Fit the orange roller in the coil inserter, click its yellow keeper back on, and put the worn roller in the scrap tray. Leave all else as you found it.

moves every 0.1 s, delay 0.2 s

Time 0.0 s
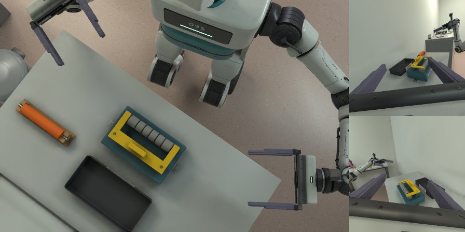C581 R440748333553512416416523451128e415812403 L553765247400507504505503600128e639792310

hold
B505500494
B518500482
B531499468
L498502498 B536499463
R499501500 B530499470
B515500485
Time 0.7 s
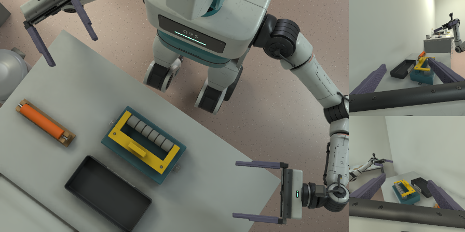C581 R433748331547512412413523457128e413812403 L540765237401507511511503599128e632792298

R501499501
hold
hold
hold
hold
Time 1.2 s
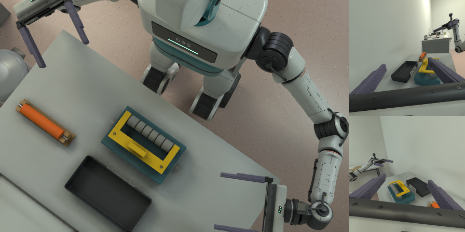C581 R429748330543512411411523460128e411812402 L531765232401507515515503599128e624792285

R507505491502497503493 L497502505498501497494
R514511481504494506482 L492505511495503493484
R520516472506492509500 L488507515492504490500
R525519466507491511484 L487507518490505488473
R527520464508490512500 L486508520490506487500
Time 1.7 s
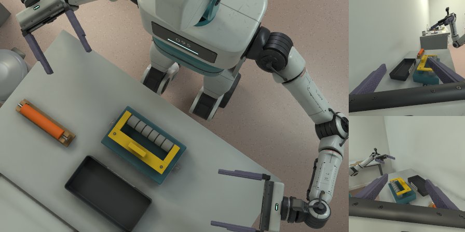C581 R433751324548519414413520456110e409811402 L529766235403515517519507598128e624790285

R527521464508489513488e478469485 L486509521490506486481
R526522463508489513500e480470474 L486509520490506486500
R525522463508489512488e485474462 L487509520490506487489
R525521463508489512500e492479451 L487509519490506487500
R526520463508490512488e500483443 L487509519490506487489
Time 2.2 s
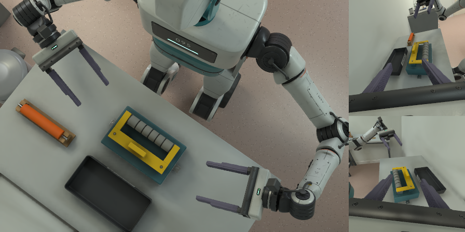C581 R447763304557544430420508440076e398796395 L521771247412543522533519592080e623783279

R526520463507490512500 L487508519490506487500
R525521464507489512490 L487508519490505487490
R524520465508489512500 L488508518490505487500
R523518468507491512494 L489507517491505488496
R518514475505493509500 L492505513493504491500
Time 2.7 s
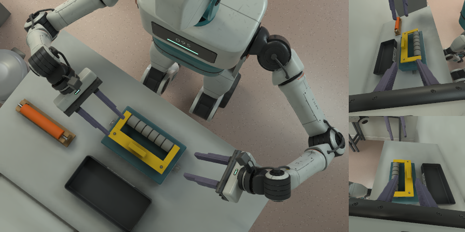C581 R461774283557566451434502425052e399786365 L514776257429568520548526584058e614779271

R512509482503495506500 L494503509495503494500
R506504490501497503500
R502501497500499501500
hold
L500500500500500500500
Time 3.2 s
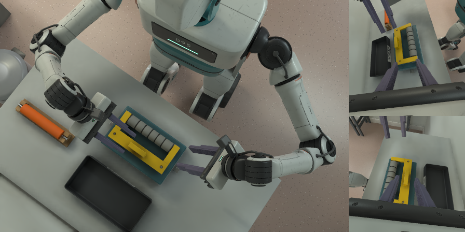C581 R468780273553577463442500419046e407779347 L510778262439578516556528578054e606775266

R501501500
R506508496
R512517492
R515524490
R514528490
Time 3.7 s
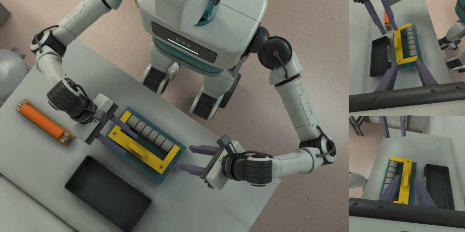C581 R470783272552577462442500419046e407780347 L510778262439578516556528578054e606775266

R510526493
R507520496
R503511498
hold
hold
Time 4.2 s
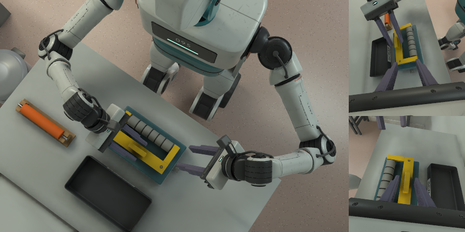C581 R476795268552576463442500419046e410787347 L510778262439578516556528578054e606775266

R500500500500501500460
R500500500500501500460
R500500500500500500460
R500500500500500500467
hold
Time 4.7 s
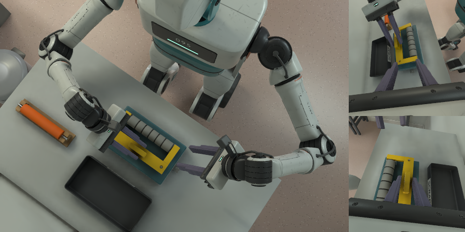C581 R476796268552576462441500419022e410788347 L510778262439578516556528578054e606775266

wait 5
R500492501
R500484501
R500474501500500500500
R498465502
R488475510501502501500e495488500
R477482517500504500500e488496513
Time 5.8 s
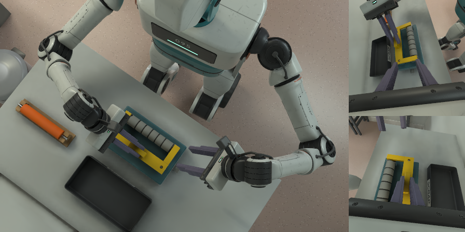C581 R476791268553576462442500419016e410785345 L510778262439578516556528578054e606775266

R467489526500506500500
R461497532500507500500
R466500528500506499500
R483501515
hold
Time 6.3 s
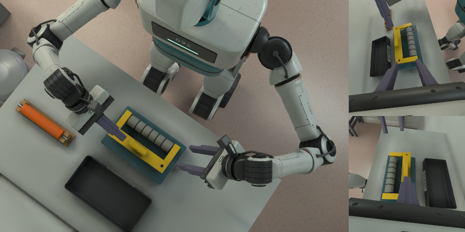C581 R462782279548576457434499424000e402782355 L510778262439578516556528578054e606776266

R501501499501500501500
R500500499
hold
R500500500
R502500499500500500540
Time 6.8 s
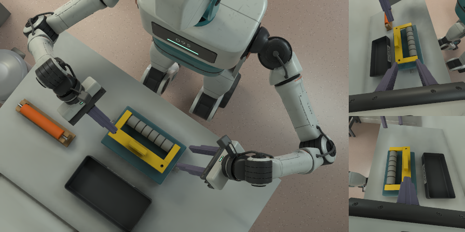C581 R458782283547577456433500426000e400783360 L510778262439578516556528578054e606776266

R507501496499499501540
R513501492498497502540
R515501490497497502540
R515502489497497502525
R516502490497497502500
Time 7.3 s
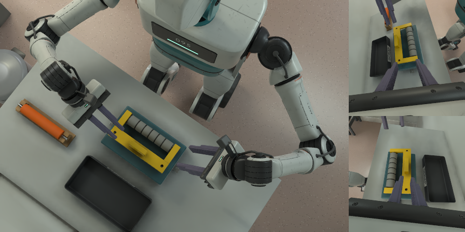C581 R462783281547577456435497424032e401782358 L510778262439578516556528578054e606776266

R516501490497497502500
R515501490497497502500
R515502490497498502500
R515502490497498502500
R514505490498497502500
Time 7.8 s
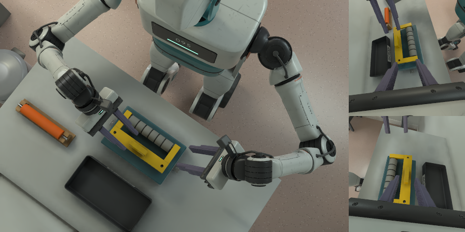C581 R470784275546576455439490421046e405782351 L510778262439578516556528578054e606776266

R511511491498498501500
R507517493
R504519495
R502517496
R501510498
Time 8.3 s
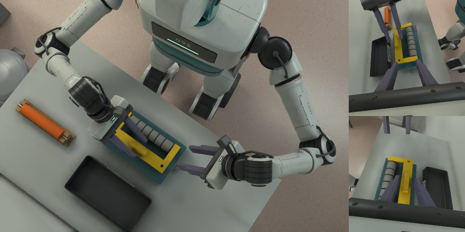C581 R476789270546576454442486420046e408784347 L510778262439578516556528578054e606776266

hold
hold
R499500500500500500460
R499500500500500500460
R500500500500500500460
R500500500500500500464
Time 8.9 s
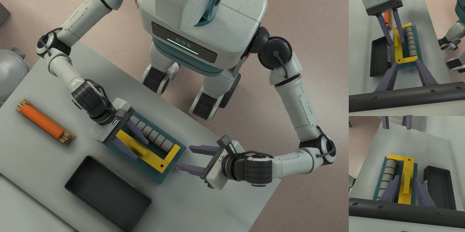C581 R476793269546576454442486420046e409787348 L510778262439578516556528578054e606776266

hold
hold
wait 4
R500492500
R500483500
R501478500
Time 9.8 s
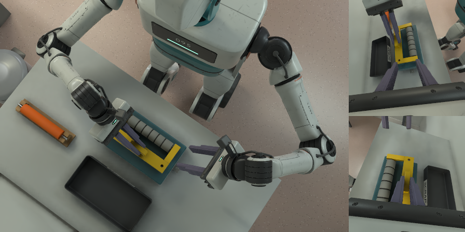C581 R476793269546576454442486420015e409787348 L510778262439578516556528578054e606776266

R498477501
R487478510501502499500
R475482520501504499500
R465489528501506498500e482502528
R460497532502507498500
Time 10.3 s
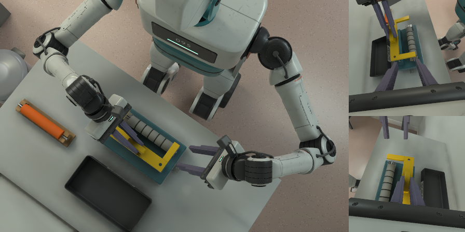C581 R474782271546576454441487420015e407780346 L510778262439578516556528578054e606776266

R458501533503507498500
R457501534503507498500
R457500534503507498500
R457500534503507498500
R457501534503508498500
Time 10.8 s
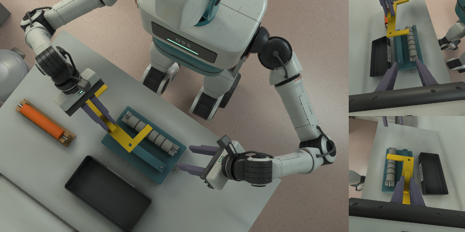C581 R452780288542576450430492429015e397782368 L510778262439578516556528578054e606775266

R457503534503508498500 L499501501
R459510533502507498500e499497555 L493504507
R462518530502506498500e503494558 L487507514
R472527522502505499500e506488554 L482509519
R482533514e509493542 L480510521
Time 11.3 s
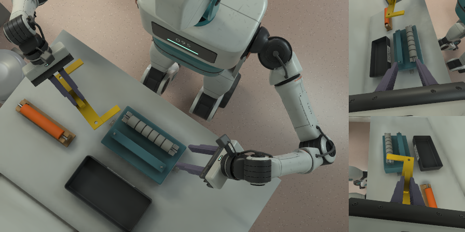C581 R429781307538576447421498439015e393780397 L509779263439578516556528578054e605776266

R489538509501502500500e511511527 L478512523
R494544505e512524515 L476513525
R497545502 L477513524
R499535501 L483509518
R501522501 L489506512
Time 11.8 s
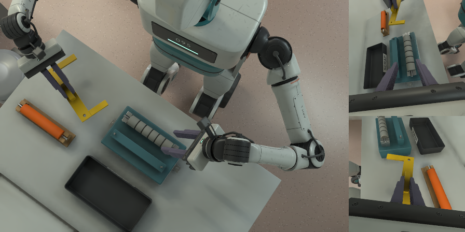C581 R419801314536576446417500444015e398783417 L498785276439578516556528578054e598779264

R501510501
hold
hold
L500500500
hold
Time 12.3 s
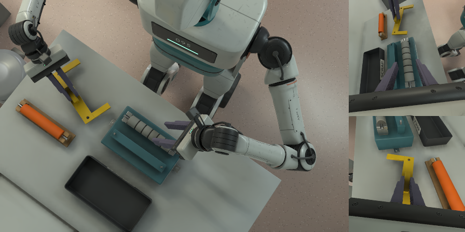C581 R419811315536577447417500444015e401789420 L492788281439578516556528578054e593781263

L494506502
L487514505
R500504500 L483521505
R500510500 L483525503
R500512499 L486524501500499500500
